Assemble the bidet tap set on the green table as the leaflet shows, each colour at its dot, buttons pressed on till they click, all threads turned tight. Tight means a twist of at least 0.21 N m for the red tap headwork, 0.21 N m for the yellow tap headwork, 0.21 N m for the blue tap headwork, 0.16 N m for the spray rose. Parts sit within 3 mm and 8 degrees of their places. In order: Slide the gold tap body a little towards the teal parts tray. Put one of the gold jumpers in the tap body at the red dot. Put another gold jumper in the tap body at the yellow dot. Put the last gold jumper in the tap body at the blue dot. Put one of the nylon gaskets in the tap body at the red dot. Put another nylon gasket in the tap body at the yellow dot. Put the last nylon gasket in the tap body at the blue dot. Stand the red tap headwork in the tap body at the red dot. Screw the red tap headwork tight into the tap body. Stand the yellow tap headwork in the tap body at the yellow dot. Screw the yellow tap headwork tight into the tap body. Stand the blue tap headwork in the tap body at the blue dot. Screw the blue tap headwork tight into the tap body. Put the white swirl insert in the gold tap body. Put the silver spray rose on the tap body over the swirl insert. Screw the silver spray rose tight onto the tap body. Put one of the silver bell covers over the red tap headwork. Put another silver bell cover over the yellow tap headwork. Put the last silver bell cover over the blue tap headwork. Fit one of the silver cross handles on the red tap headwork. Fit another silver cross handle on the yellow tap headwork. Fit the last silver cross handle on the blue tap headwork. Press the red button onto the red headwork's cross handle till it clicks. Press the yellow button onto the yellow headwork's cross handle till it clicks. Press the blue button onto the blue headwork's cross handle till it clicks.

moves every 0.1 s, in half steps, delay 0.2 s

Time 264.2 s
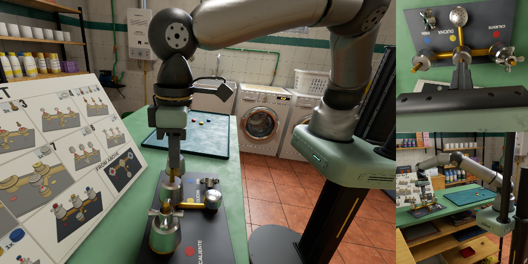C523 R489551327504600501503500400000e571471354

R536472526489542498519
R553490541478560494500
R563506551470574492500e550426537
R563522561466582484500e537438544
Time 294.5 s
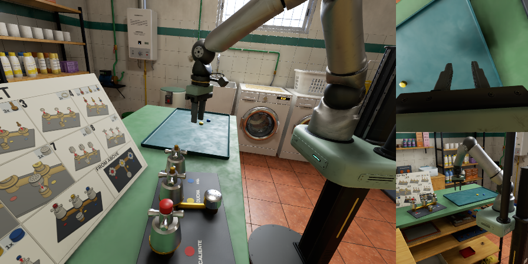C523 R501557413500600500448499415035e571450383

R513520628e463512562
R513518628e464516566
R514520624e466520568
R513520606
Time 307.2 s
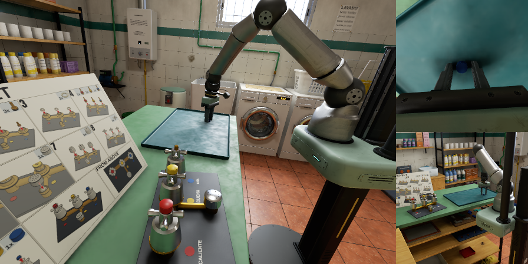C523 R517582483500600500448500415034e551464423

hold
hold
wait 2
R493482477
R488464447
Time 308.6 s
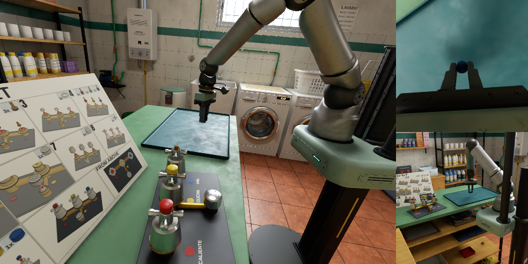C523 R506568437500600500448500415019e563453393

R471470375e531498441
R471472375e528502444
R471472373e524506446
R471472375e521510449
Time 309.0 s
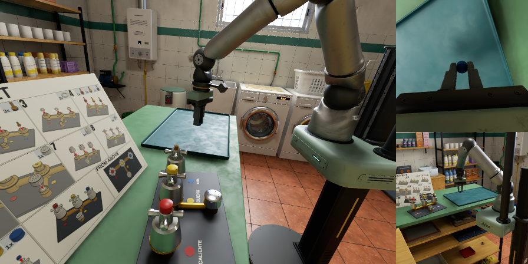C523 R501562412500600500448500415019e568452382

R469472376e517514452
R469472374e513518455
R471472373e510522455
R472472377
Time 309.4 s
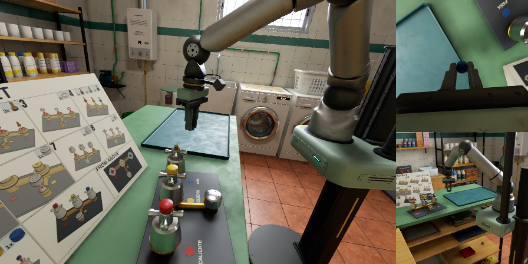C523 R493555381500600500448500415019e574456368

R475478393
R481486414
R486502442
R491512465
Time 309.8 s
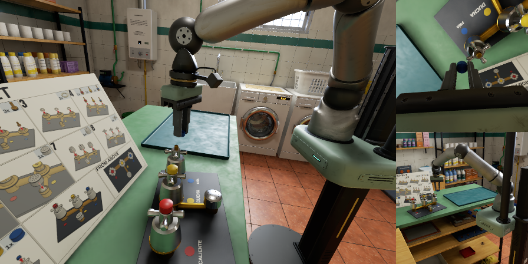C523 R488550357500600500448500415019e574462361

R495510483
hold
hold
hold
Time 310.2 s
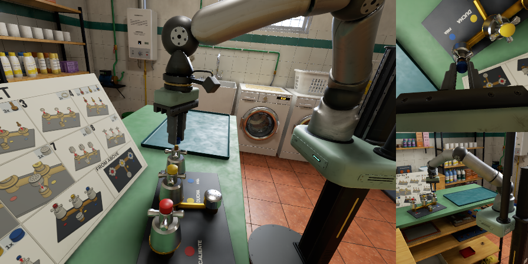C523 R487551352500600500448500415019e573464359

R502506502
R502512502
R502514502
R500512500
R500512500
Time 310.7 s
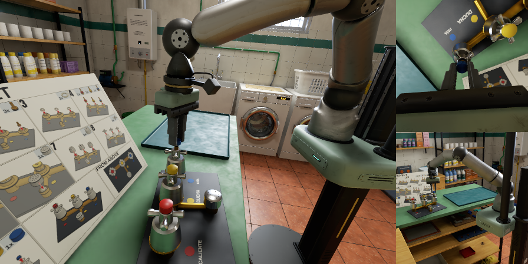C523 R487553352500600500448500415019e573464359

R500516500
R500516500
R500514502
R500518502
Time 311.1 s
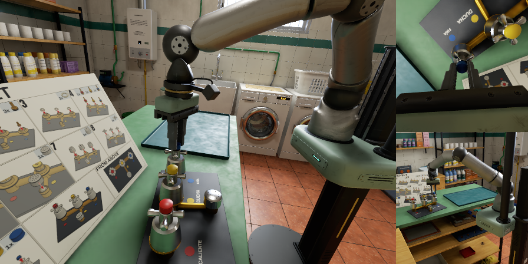C523 R487555352500600500448500415019e572465359

R502522502
hold
hold
R502516502
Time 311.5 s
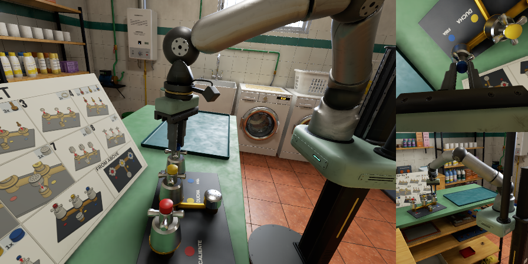C523 R487556352499600499448499415019e572465359

R502510502
R502504502
R502498502e503504493
hold
hold
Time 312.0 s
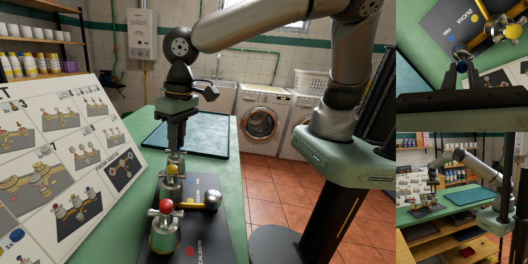C523 R487556352500600500448499415019e572466358

R502498502500500500512
hold
hold
R500498500
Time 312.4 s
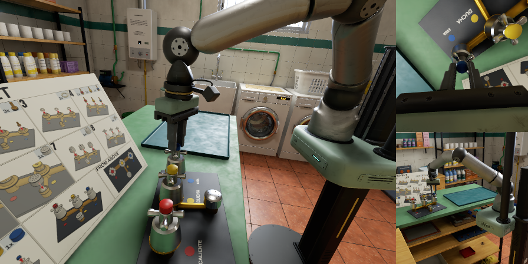C523 R487556352499600500448499415031e573465358

hold
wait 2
R499476506500502500540
R498452521500506500540
R497450558500510500531
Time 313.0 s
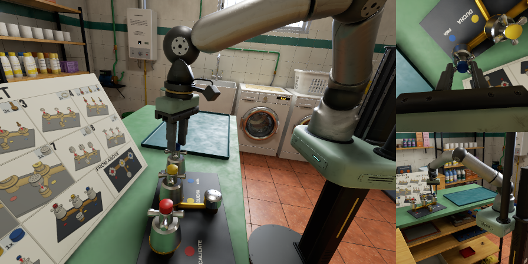C523 R488555353500600500448500415034e573465358

R497462590500514500500
R495468611500518500500
R496472615502518500500e489480539
R494476615502518498500e487486537
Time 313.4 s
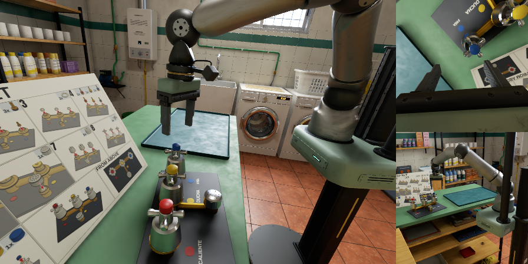C523 R487545367499600500440499420080e573458366

R494476615500518500500e483486540
R496476615500518500500e484488542
R497476611500518500500e484492542
R496482593500518500500e482498534
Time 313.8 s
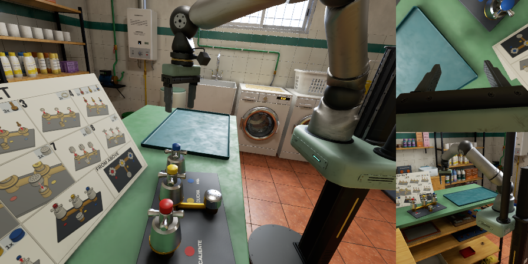C523 R486539393499600500430500429080e570455375

R496492574500516500500
R499504549502516500500
R500514529500514500500
R498510513500508500500
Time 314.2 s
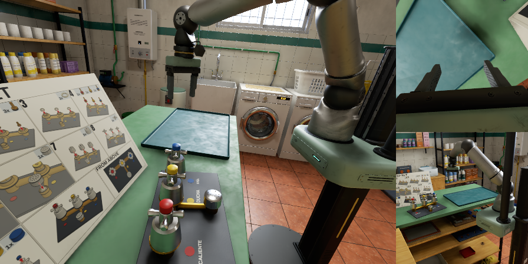C523 R485536412500600500421499439080e567454381

hold
R500500500
hold
hold
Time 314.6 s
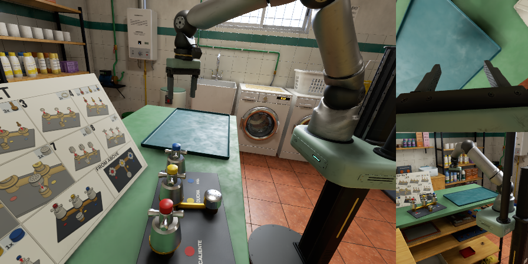C523 R485538415500600500418500443080e566455382

hold
hold
hold
hold
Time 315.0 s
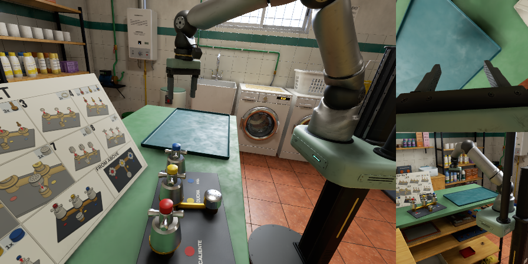C523 R485538415500600500418500443080e566455382

hold
hold
hold
hold
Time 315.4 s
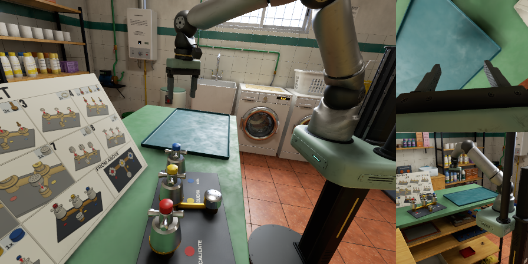C523 R485538415500600500418500443080e566455382

done
